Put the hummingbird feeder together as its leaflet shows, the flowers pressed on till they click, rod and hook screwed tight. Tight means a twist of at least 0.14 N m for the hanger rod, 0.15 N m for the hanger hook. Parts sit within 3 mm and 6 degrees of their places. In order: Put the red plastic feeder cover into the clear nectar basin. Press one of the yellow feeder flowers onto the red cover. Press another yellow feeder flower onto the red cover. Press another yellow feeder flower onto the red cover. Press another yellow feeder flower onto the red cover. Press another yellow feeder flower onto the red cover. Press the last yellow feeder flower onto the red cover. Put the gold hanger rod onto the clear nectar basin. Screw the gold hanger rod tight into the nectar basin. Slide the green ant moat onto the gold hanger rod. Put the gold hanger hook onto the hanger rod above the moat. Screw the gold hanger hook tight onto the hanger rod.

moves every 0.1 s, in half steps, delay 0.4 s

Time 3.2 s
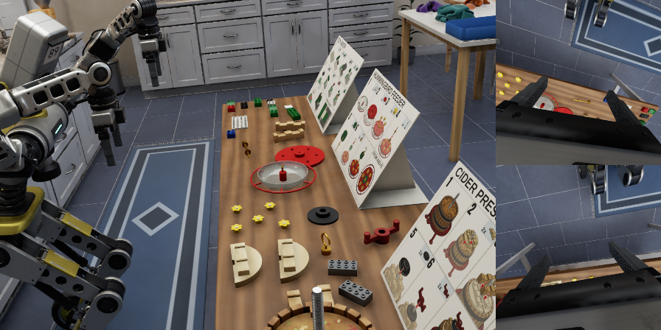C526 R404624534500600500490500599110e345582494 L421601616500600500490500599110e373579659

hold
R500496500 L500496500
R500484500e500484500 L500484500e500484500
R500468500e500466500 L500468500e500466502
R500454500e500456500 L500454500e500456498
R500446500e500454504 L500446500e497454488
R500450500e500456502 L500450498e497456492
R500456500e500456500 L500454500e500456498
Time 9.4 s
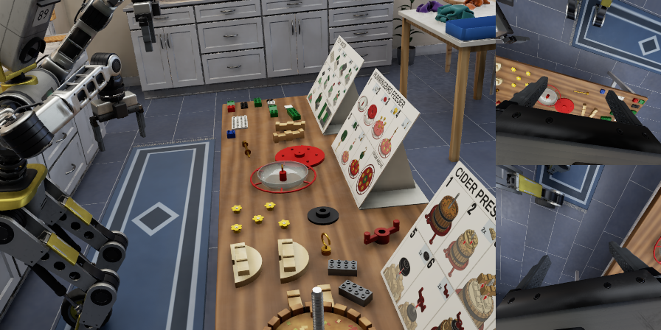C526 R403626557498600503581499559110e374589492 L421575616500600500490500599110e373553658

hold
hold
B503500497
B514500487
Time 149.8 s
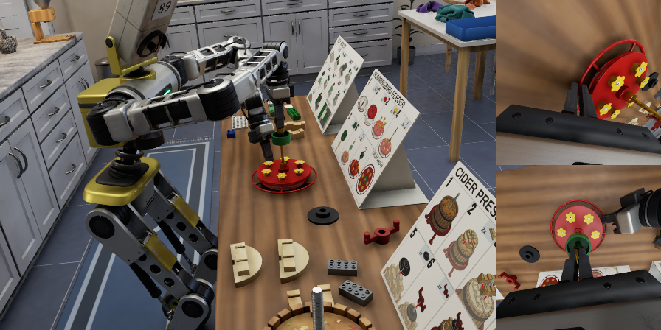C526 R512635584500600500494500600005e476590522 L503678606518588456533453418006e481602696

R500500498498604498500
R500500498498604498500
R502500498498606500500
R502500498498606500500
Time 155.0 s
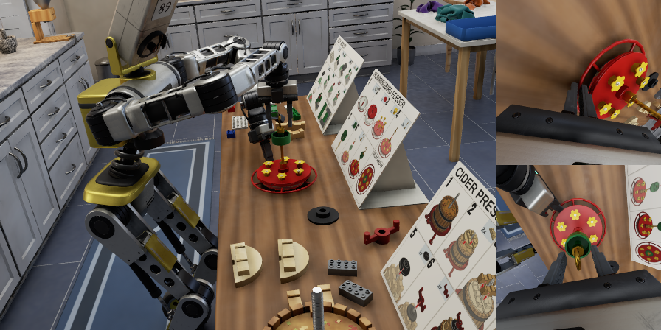C526 R512635584500600500600500503047e475585522 L502678606518588457533453418006e481602696

R500500500500396500500
R500500500500396500500
R500500500500396500500
R500500500500396500500
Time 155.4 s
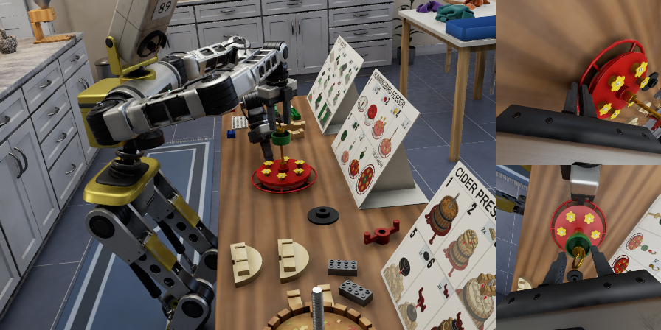C526 R512635584500600500576500564047e475587522 L502678606517588457533453418006e481602696

R500500500500396500500
R500500500500402500500
R500500500500414500500
R500500500500438500500
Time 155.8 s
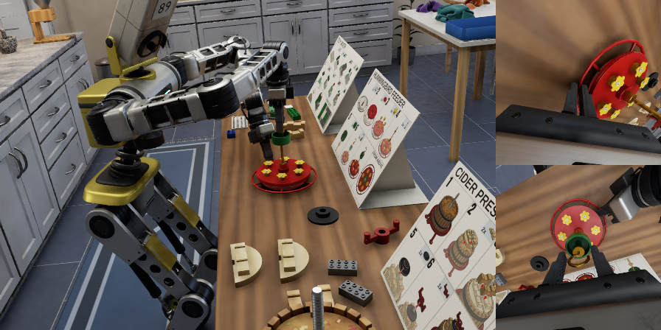C526 R512635584500600500501500600047e476589522 L502678606517588457533453418006e481602696

R500500500500470500500
hold
hold
R500500500500502500460
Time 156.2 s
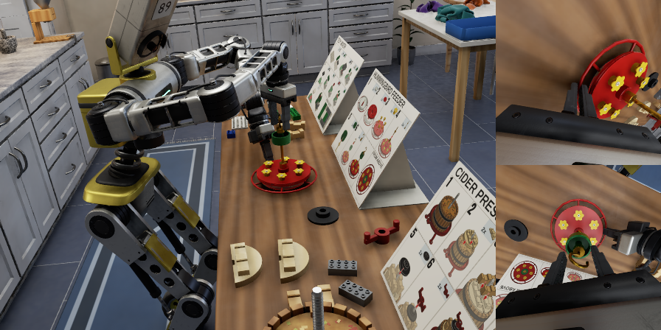C526 R512635584500600500438500578047e476590522 L502678606517588457533453418006e481602696

R500500500500502500460
R500500500500500500460
hold
hold
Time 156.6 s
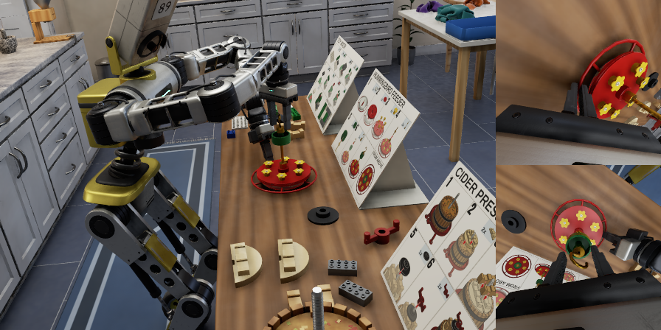C526 R512635584500600500432500574047e476591522 L502678606517588457533453418006e481602696

hold
R500500500500518500500
R500500500500546500500
R500500498498572500500
R500500498498592500500
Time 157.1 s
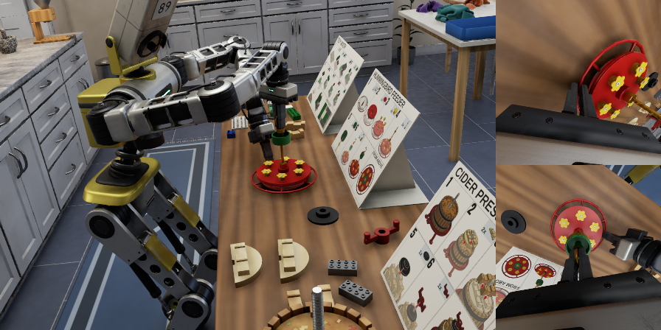C526 R512635584500600500432500574005e476591522 L502678606517588456533453418006e481602696

R500500498500602500500
R500500498500604500500
R500500498498604500500e496484500
R500500500498604500500 Le502494498
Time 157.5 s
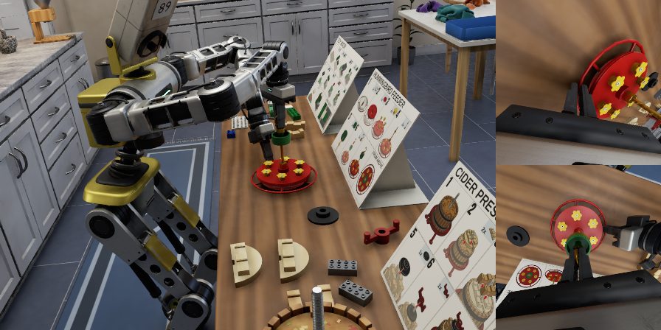C526 R512635584500600500458500591005e476590522 L502678606517588456533453418006e481602696

R500500500498604500500
R500500498498604498500
R500500498498604498500
R502500498498604500500
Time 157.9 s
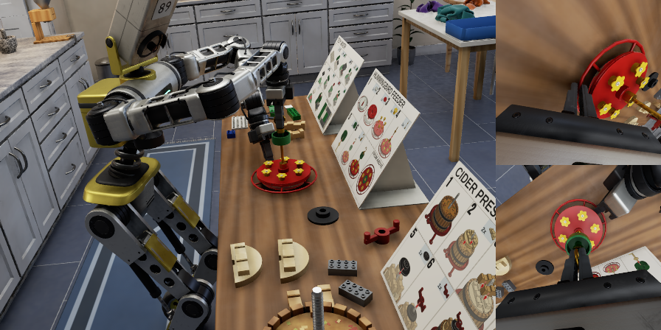C526 R512635584500600500531500595005e475588522 L502678606517588456533453418006e481602696

R502500500498604500500
R500502500498604500500
R500502500498604498500
R500502498498604500500
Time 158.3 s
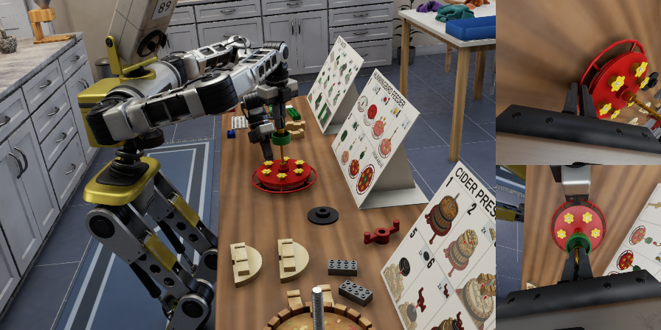C526 R512635584500600500589500546005e475586522 L503678606517588456533453418006e481601696

R502500498498604500500
R500500500498604500500
R500502500498606500500
R500502500498606500500
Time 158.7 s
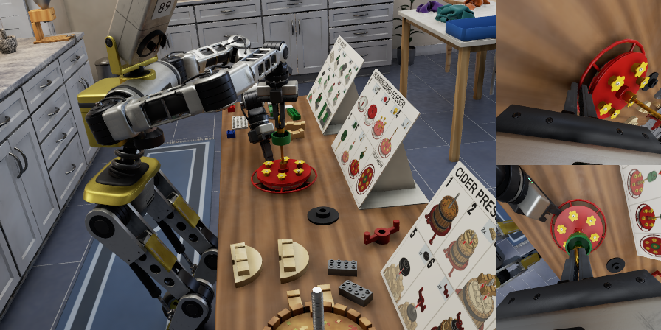C526 R512635584500600500596500472005e475584522 L502678606517588456533453418006e481601696

R500502498498604500500
R500502498500604500500e494480506
R502500498500604500500
R502502500498604500500
